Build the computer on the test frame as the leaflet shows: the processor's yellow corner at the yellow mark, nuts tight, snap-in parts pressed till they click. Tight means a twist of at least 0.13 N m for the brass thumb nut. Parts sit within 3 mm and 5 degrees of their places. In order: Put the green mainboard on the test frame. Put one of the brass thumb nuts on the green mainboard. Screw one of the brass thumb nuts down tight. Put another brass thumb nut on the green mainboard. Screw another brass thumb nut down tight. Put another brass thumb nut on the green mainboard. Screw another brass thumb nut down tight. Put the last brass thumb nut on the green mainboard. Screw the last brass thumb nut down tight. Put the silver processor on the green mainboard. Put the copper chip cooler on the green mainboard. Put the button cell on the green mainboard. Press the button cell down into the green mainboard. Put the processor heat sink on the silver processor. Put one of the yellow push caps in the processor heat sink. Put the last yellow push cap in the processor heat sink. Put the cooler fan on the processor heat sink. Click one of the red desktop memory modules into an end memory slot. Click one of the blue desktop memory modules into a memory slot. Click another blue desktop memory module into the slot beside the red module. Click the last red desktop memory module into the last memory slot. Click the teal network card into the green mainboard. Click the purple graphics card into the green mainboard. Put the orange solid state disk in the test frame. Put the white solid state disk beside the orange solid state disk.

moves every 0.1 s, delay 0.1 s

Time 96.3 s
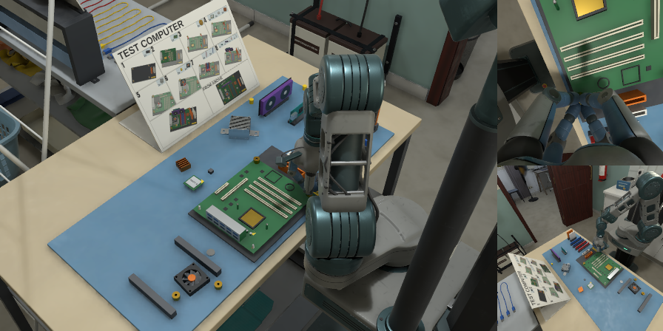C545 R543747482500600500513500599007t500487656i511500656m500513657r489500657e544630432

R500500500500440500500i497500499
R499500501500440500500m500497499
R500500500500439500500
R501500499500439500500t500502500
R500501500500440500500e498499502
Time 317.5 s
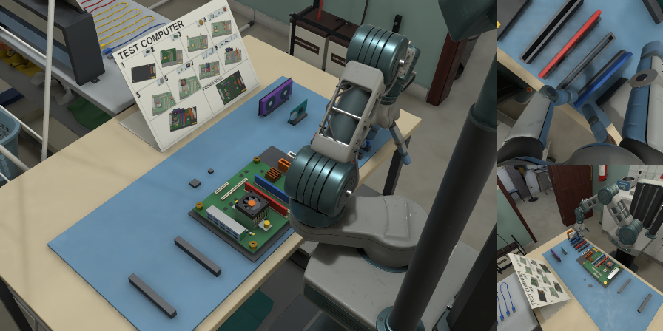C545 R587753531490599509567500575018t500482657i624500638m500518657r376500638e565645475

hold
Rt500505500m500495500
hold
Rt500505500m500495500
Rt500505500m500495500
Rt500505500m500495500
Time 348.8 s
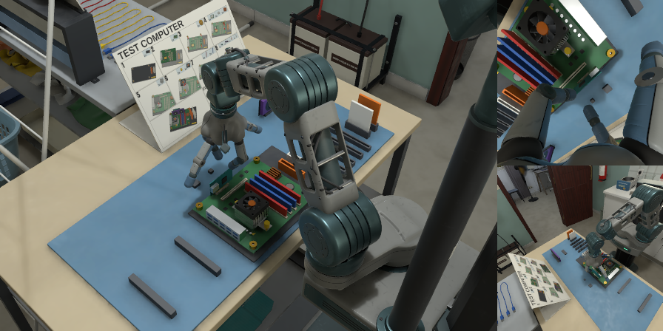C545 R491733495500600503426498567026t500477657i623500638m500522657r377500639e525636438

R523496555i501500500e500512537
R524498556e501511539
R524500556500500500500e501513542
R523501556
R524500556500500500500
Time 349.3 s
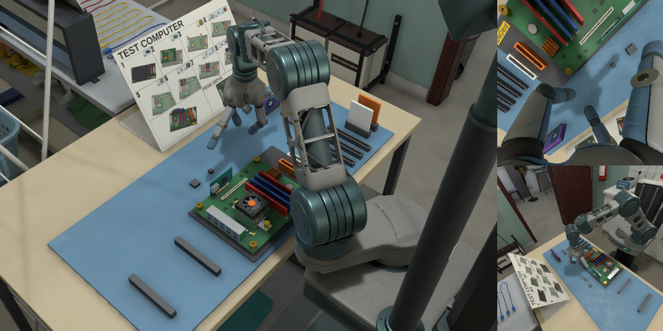C545 R503731525500600501426499567027t500477657i624500638m500523657r376500638e526641457

R524500556
R524501556
R523501555
R523501555500499500500
R523503555e511525548
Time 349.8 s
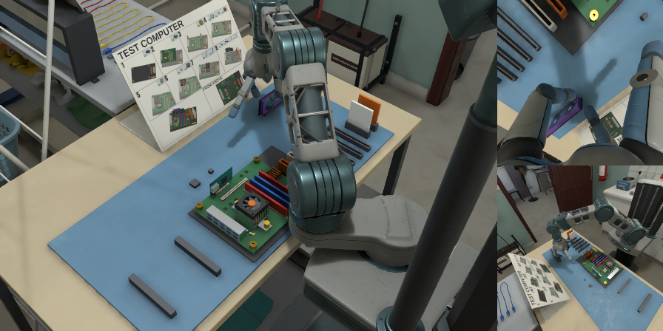C545 R516731554500600500425500567027t500477657i624500638m500523657r376500638e529650482

R522507551
R519510543
R513513529
R506514516
R501509505
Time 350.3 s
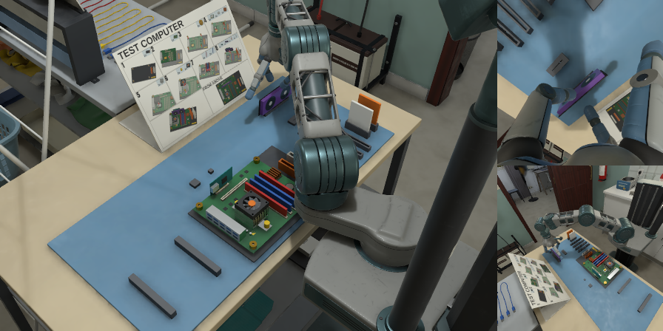C545 R526736576501600499425501566027t500477657i624500638m500523657r376500638e534661505

R500503501
hold
hold
R500509500500501501500
R500517500
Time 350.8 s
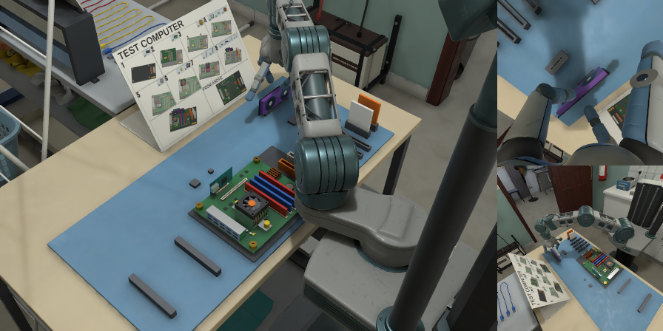C545 R526738577500600500425500566027t500477657i624500638m500523657r376500638e535663506

R500519500500501500500
R499515500
R500509500
R500504500
hold
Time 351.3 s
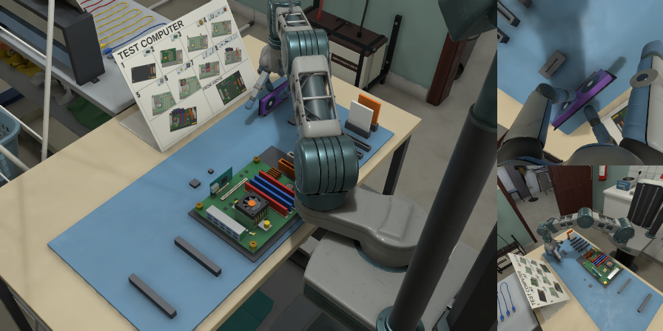C545 R526746577500600500426500567027t500477657i624500638m500523657r376500638e535665507

Rt500504500m500496500
hold
Rt500505500m500496500
Rt500505500m500496500
Rt500505500m500496500
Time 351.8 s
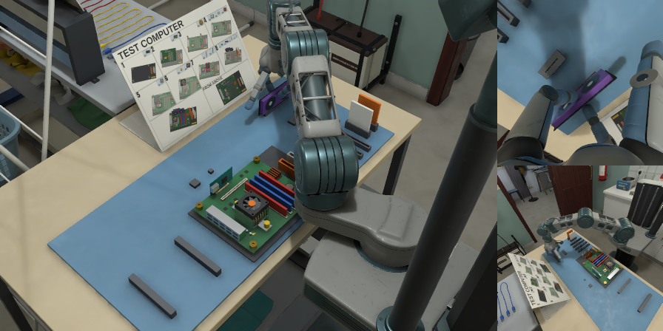C545 R526746577500600500426500567018t500482657i624500638m500519657r376500638e535665507

Rt500505500m500496500
Rt500503500m500495500
Rt500499500m500495500
Rt500506497m500491496
Rt500518489i497500503m500477484r503500503
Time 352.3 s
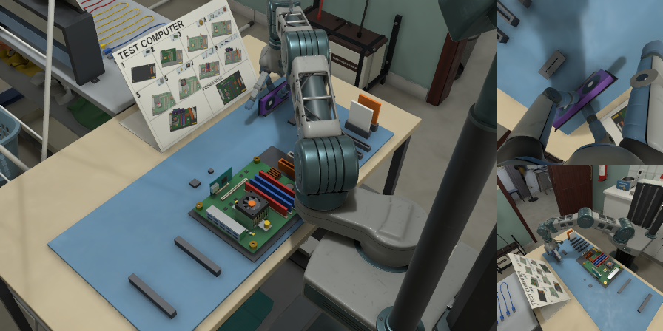C545 R526746577500600500426500567010t500485658i624500638m500514658r376500638e535665507

Rt500528481i493500506m500465471r506500505
Rt500528480i493500506m500462468r507500506
Ri493500505r507500505
Rt500526482i493500505r507500505
Ri493500505r507500505
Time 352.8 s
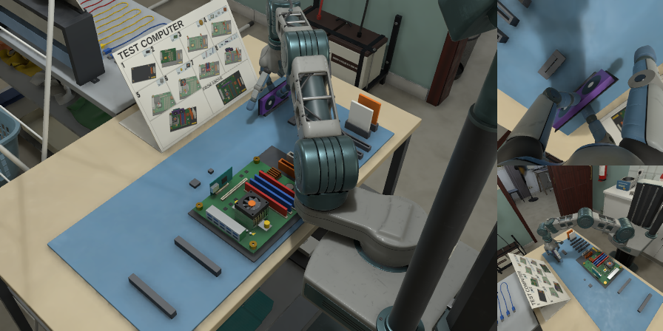C545 R526746577500600500426500567006t500488656i616500645m500513656r384500645e535666507

Ri493500505r507500505
Ri493500505r507500505
R500497500i493500504r507500504
R500489500i494500504r506500504
R500479499
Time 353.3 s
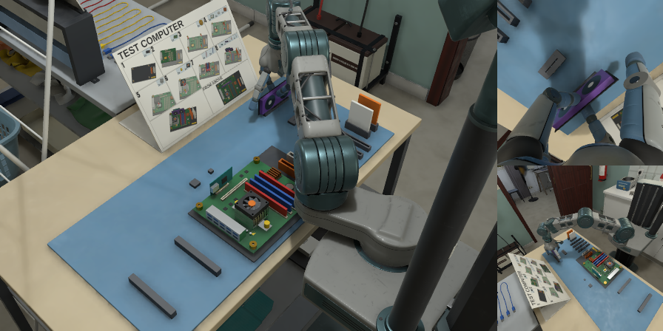C545 R526745577500600500426500567006t500488656i605500652m500513656r395500652e535665507

R498465492i496500502r504500502
R495455482i499500500r500500499e496480481
R489456466
R484464452i498500501r502500501
R481475442500500499500i497500501m500462468r505500503
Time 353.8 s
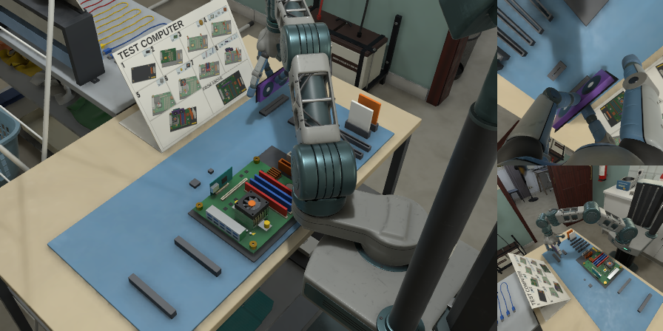C545 R523726567499600501426499567006t500488656i602500654m500513656r397500653e533656498

R480483439
R480490437500500499500i497500501r503500501
R480494437500500499500
R480497436
R480500437500500498500e497486445
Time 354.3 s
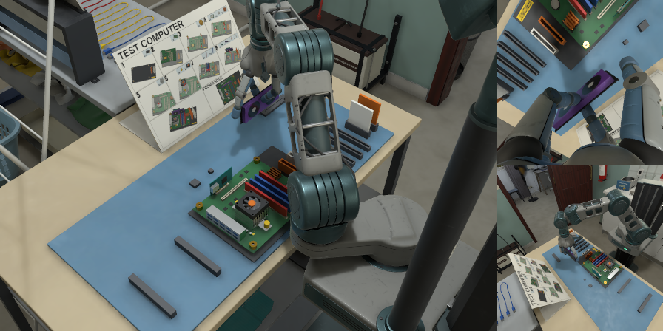C545 R512719534500600502426499567006t500488656i598500655m500513656r403500656e529641467

R480502437
R480504437
R480509438500499499500
R481514440
R483522447500500499500
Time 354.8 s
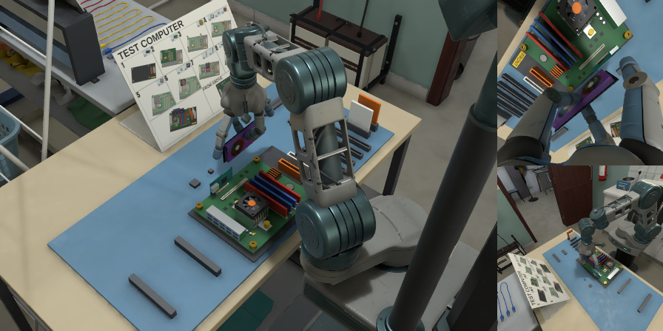C545 R501723501502600504425499567006t500488656i598500656m500513656r403500656e529634440

R487529458
R492529475
R496523490
R499512498
R500504500
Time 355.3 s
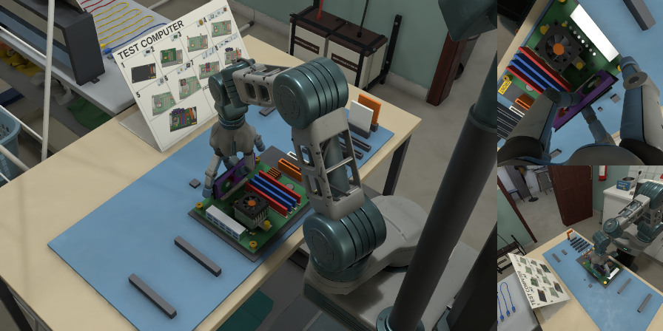C545 R496736486503600504426500567006t500488656i598500656m500513656r403500656e528634431

hold
hold
R501502500501500500500
R501506499
R500506499501500501500
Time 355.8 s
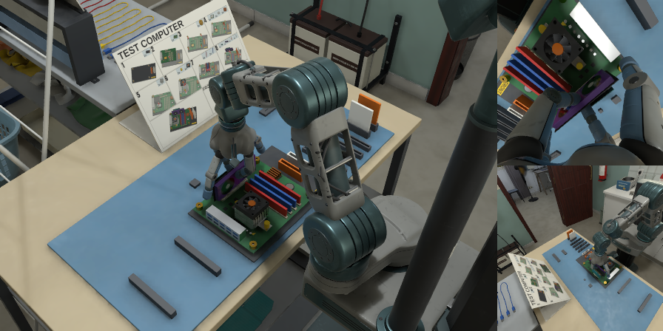C545 R496737486503600504426499567006t500488656i598500656m500513656r403500656e528634432

R499505500500500501500
R501504500498500502500
R502503501497500503500
R502501502e504503502
R501500501499500501500
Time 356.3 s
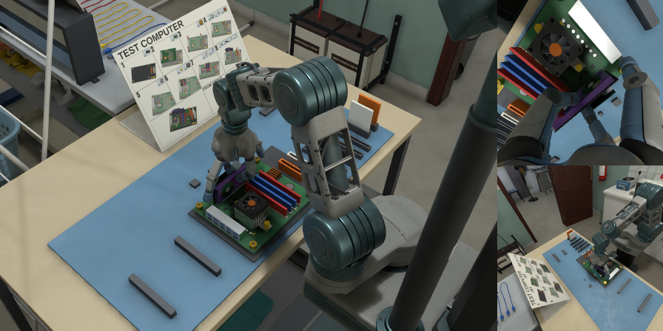C545 R497740486500600502426498567006t500488656i598500656m500513656r403500656e528634433

hold
hold
hold
hold
R500503500
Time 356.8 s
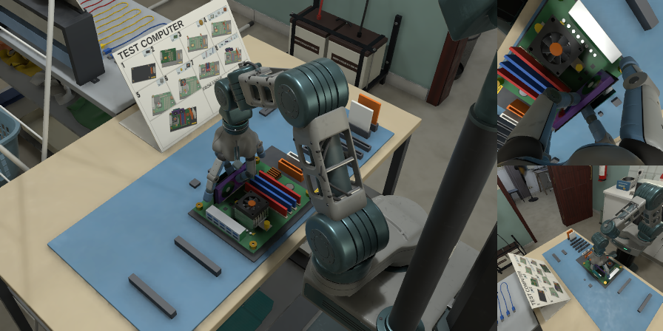C545 R497740486499600502426498567006t500488656i598500656m500513656r403500656e529635433

R500506500
R500508500
R500511500
hold
R500509500
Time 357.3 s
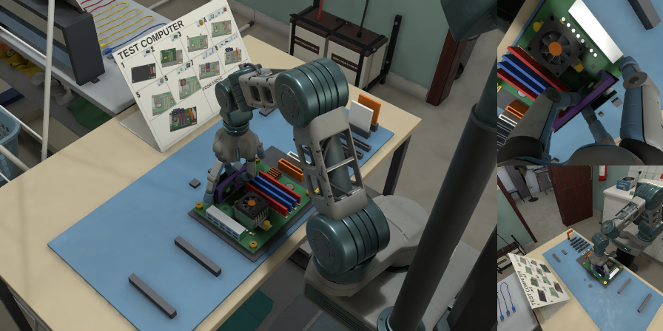C545 R497741486499600502426498567005t500488655i598500656m500512656r403500656e529635434

R500506500
R500503500
R500500500
R500497500
R500497500
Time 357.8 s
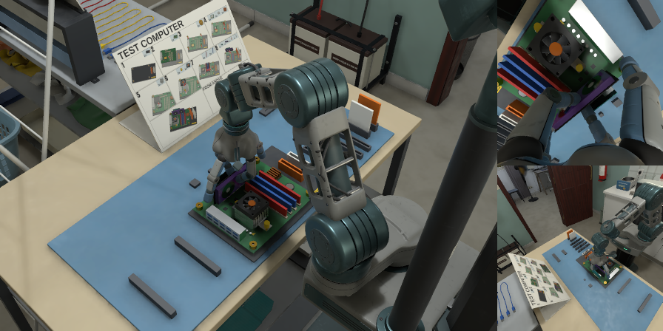C545 R497740486499600502426498567005t500488656i598500656m500513656r403500656e529635434

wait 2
Rt500514492m500479487
Rt500501500m500501500
Rt500498500m500502500
Rt500498499m500502499
Rt500499499m500501499
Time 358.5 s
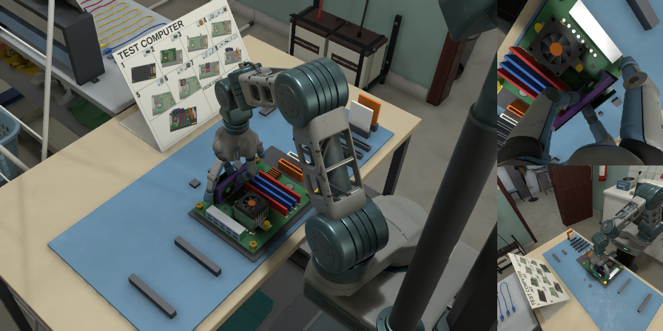C545 R497740486499600502426498567011t500486657i598500656m500515657r403500656e529635433

hold
R500495500
R500487500
R506478505t500487501i511500494m500513501r489500494
R517473513t500474501i515500491m500526501r485500492
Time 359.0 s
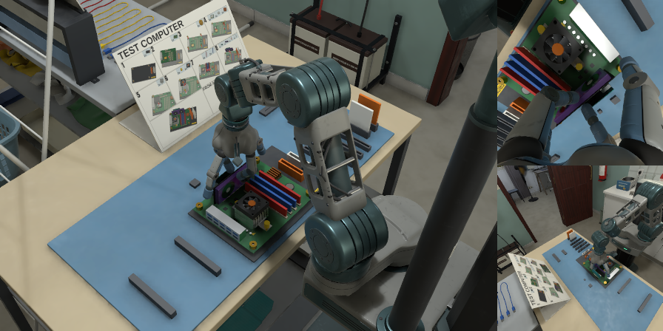C545 R497736486499600502426498567013t500484656i598500655m500517656r402500656e530634432

R530475523t500469501i515500491m500531501r485500491
R542484532i513500491r486500490
R549492537499500499500t500489500i510500493r487500490
R551496539i508500494
R551497538i506500495e510506525
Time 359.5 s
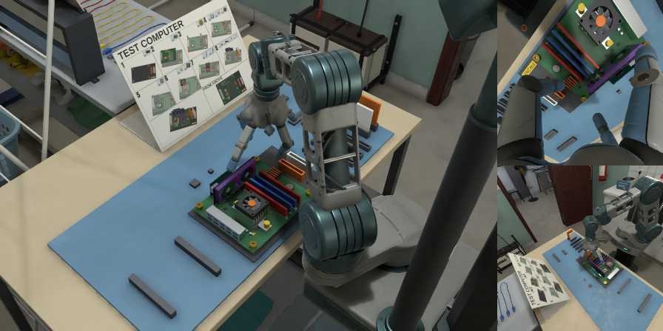C545 R517727501499600501426499567079t500451657i619500643m500549657r380500641e535631436

R551498538i504500496r498500498
R552498538
R551498539500501500500r499500499
R551498539
R551498538
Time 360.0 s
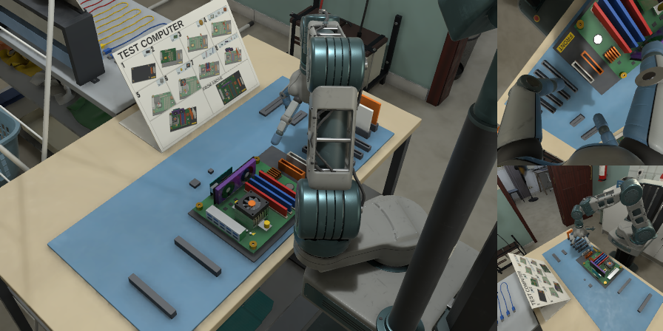C545 R544725521499600500426499567080t500450657i624500638m500550657r376500638e541635452

R551498538
R551498539e519516537
R551499539
R551500538500501499500
R549503537
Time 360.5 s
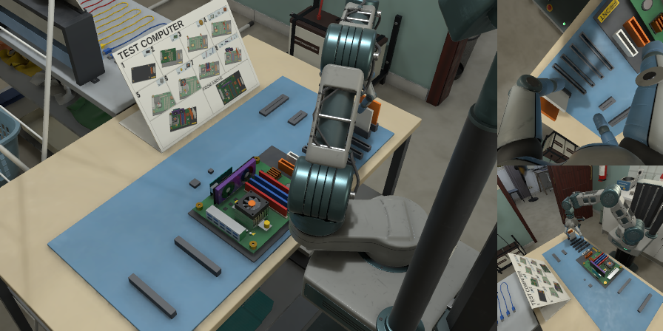C545 R572724542499600500426499567080t500450657i624500638m500550657r376500638e551642472

R545506534
R536510526
R522514517
R510512508
R503506503
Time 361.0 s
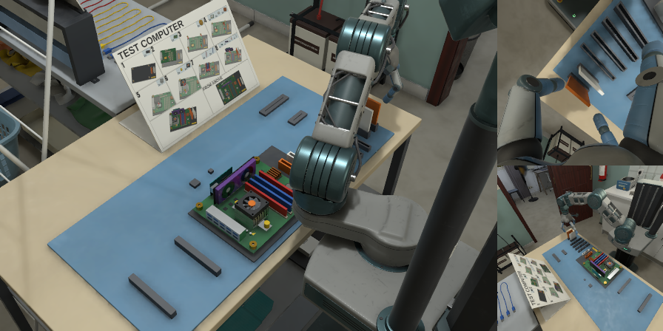C545 R590729556499600499426500568080t500450657i624500638m500550657r376500638e562650491

hold
hold
hold
hold
R500506499
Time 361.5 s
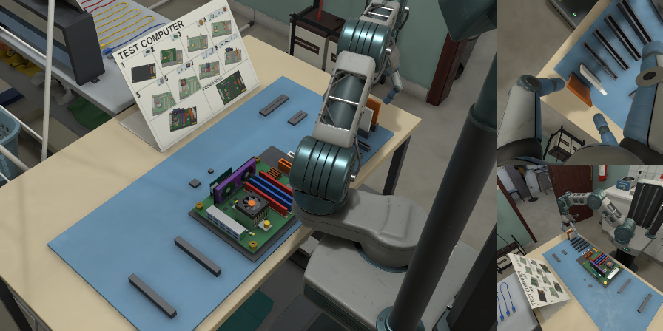C545 R591730556500600500427500568080t500450657i624500638m500550657r376500638e562651491

R500512500
R500516500
R500518500e501509501
R500516500
R500512500
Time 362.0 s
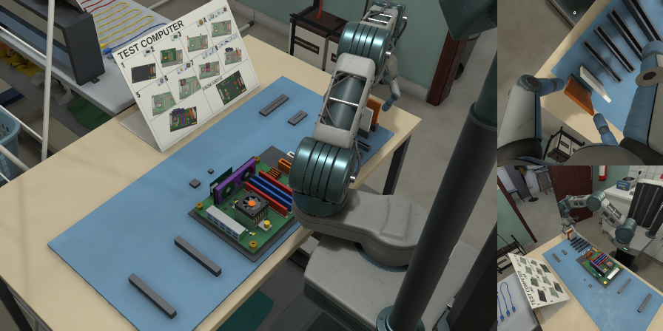C545 R591737556500600500427500568080t500450657i624500638m500550657r376500638e563653492

R500507500
hold
hold
Rt500505500m500495500
hold
Rt500505500
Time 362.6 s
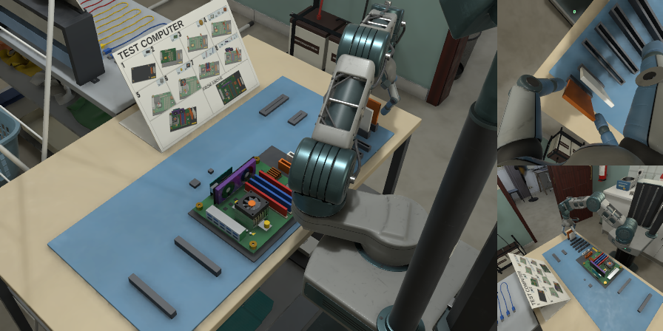C545 R591740556500600500427500568079t500451657i624500638m500549657r376500638e563654492

Rt500505500m500495500
Rt500505500m500495500
Rt500501500m500495500
Rt500505499m500491498r501500501
Rt500518494i498500502m500474491r506500505
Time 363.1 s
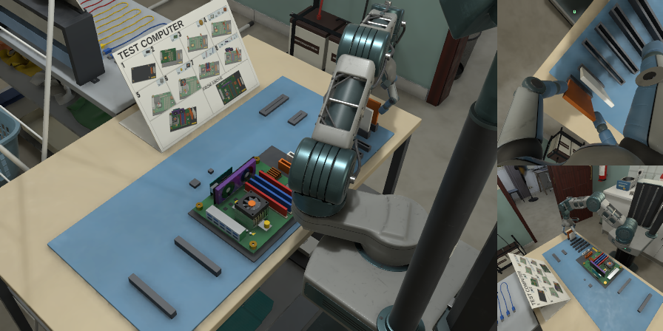C545 R591740556500600500427500568067t500457658i624500638m500543658r376500638e563654492

Rt500529488i496500504m500459480r507500506
Rt500531487i494500505m500455477r507500506
Ri493500505m500454476r507500505
Ri493500505r507500505
Ri493500505r507500505
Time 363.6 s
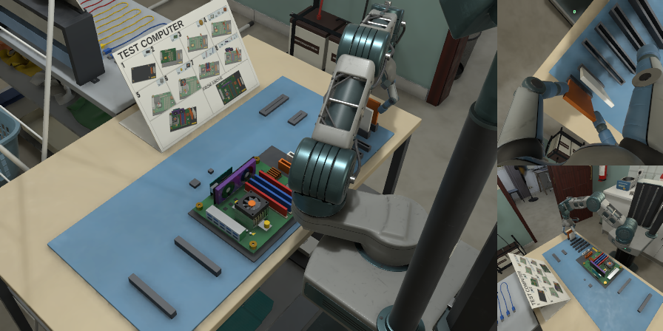C545 R591740556500600500427500568063t500460656i618500643m500542657r384500645e563654492

Ri493500505r507500505
Ri493500504r507500505
R500498500i493500504r507500504
R500490500
R500480500
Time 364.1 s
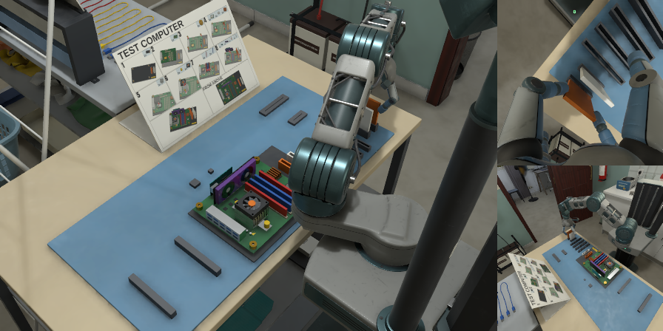C545 R591740556500600500427500568063t500460656i608500650m500542657r394500652e563654492

R500468499i497500502r504500502
R497460498i497500502r505500502
R490451492
R481448484i496500502r503500501e487481480
R470454473
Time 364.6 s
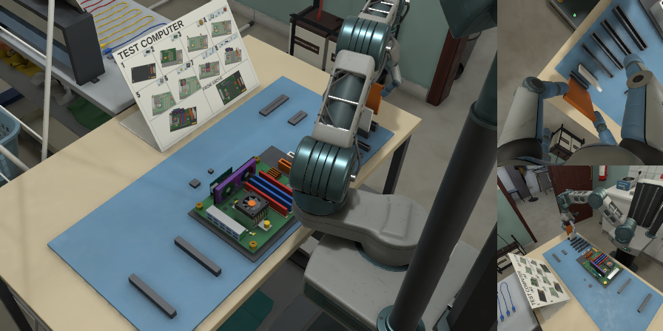C545 R589722555500600500427500568063t500460656i603500652m500542657r401500655e561647488

R462465465499499500500i497500502
R456477460
R453486458i497500502
R451493457
R451499456
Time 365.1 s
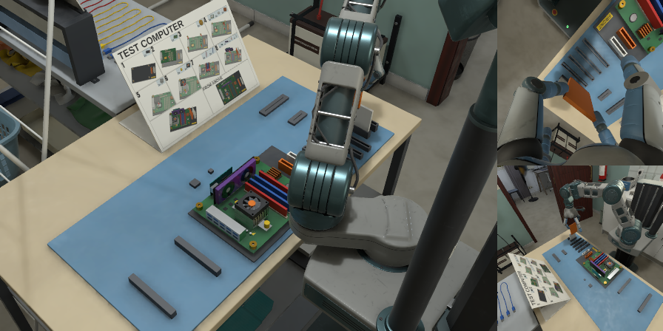C545 R569705537500600501426500567063t500460656i599500655m500542657r403500656e549636467

R452505456
R453510457499499501500
R454518460
R458527463e495498469
R468537471e498502481
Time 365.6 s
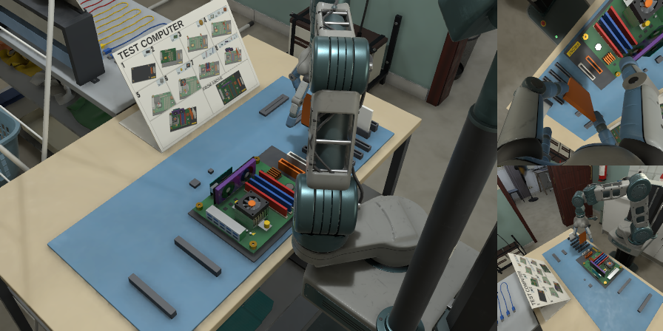C545 R543709514500600500426500567063t500460656i597500656m500542657r403500656e541630443

R479543480e499505494
R489538491
R496526497
R500513500
hold
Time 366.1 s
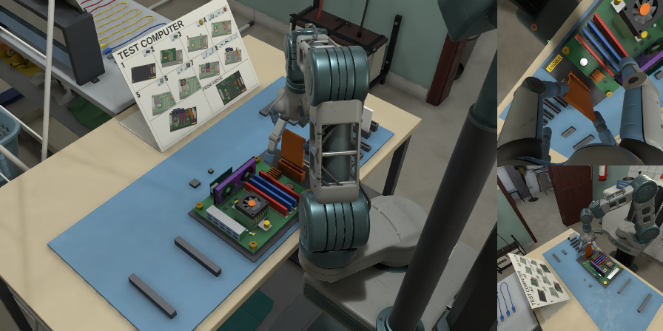C545 R533728505500600500426500567063t500460656i597500656m500542657r403500656e540632440

hold
R500499500
hold
R500503499501500500500
R501506499502500501500
R501506499502500501500
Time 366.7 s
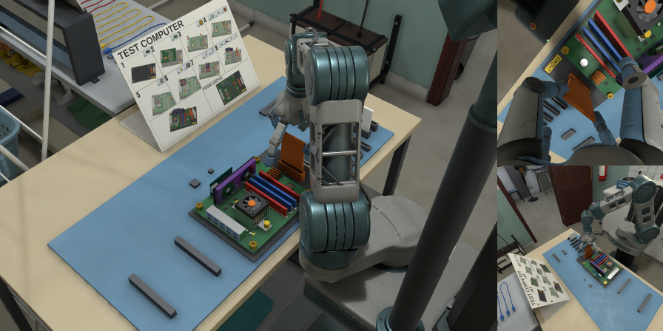C545 R533730504499600501426499567063t500460656i597500656m500542657r403500656e540632440

R501505500
R501503500
hold
R500500500t500529489m500453475
hold
hold
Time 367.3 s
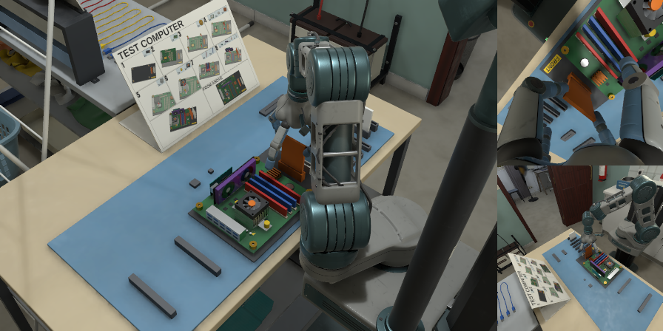C545 R533732504499600502426498567063t500460656i597500656m500542657r403500656e540632440

hold
R500507500
R500514500
R500515500
R500512500
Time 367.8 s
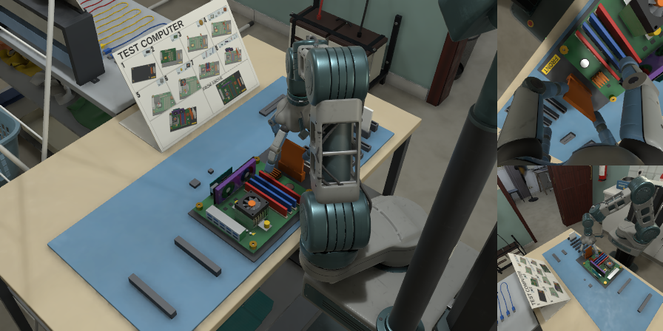C545 R533735504499600502426498567063t500460656i597500656m500542657r403500656e540633441

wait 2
R500500500
hold
Rt500522492m500463483
Rt500508498m500487496
Rt500499500m500501500
Rt500497500m500503500
Rt500495500m500504500
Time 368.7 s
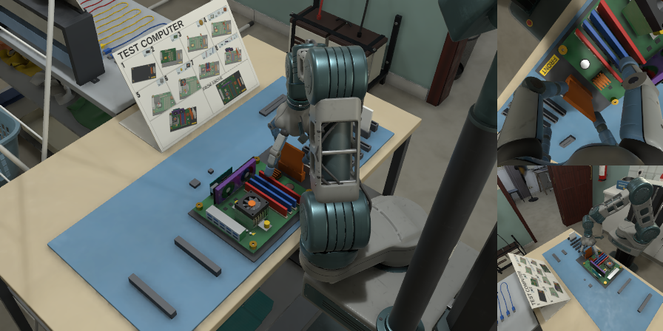C545 R533738504499600502426498567066t500459656i597500656m500543657r403500656e540633443

hold
Ri505500498m500503500r495500498
Rt500498501i514500492r487500493
R500499500t500498501i515500491r485500491
R500491500i514500491r486500491
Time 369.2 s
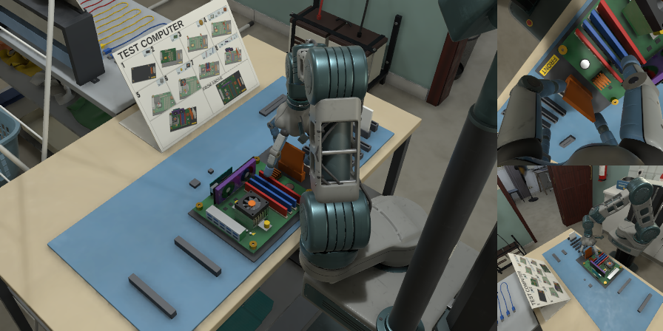C545 R533738504499600502426498567075t500454657i603500653m500548657r398500653e540633443

R501482501t500498500i512500491m500502500r488500491
R505473504t500498500i510500492r491500493
R511468510i508500493r493500494
R524472521
R537481533r497500498
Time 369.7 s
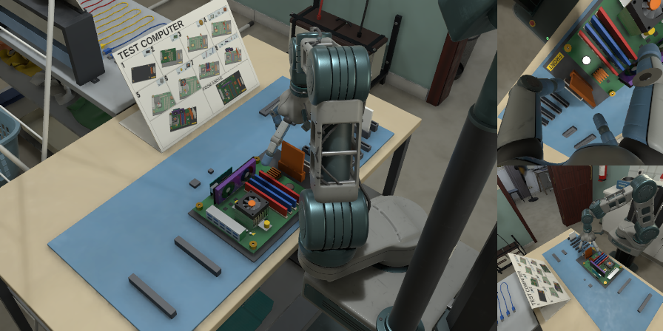C545 R535727506499600502426497567080t500451657i621500640m500549657r380500641e540631440

R545489540499500500500
R547494541499500499500i501500500r498500499e512512540
R546498541e514515541
R546501540500500499500
R547504541
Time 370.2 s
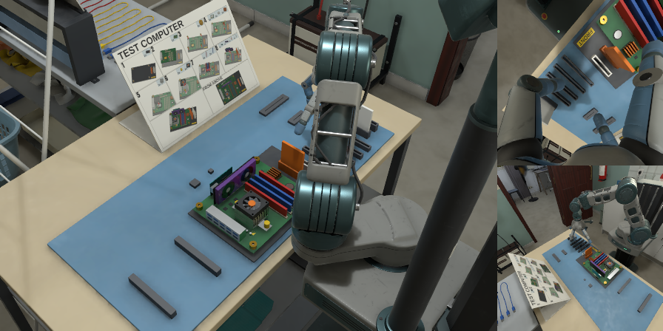C545 R558721526499600501425499566080t500451657i624500638m500550657r376500638e546635457

R546506540
R542510536500500499500
R536515531
R523518521
R512517511
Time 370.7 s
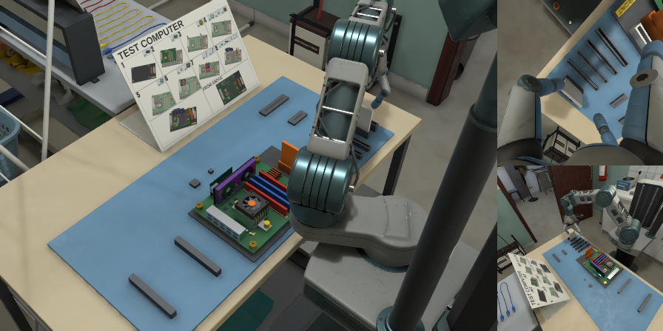C545 R581725546500600499425500566080t500451657i624500638m500550657r376500638e556644480

R504510503
R500504501
hold
hold
hold
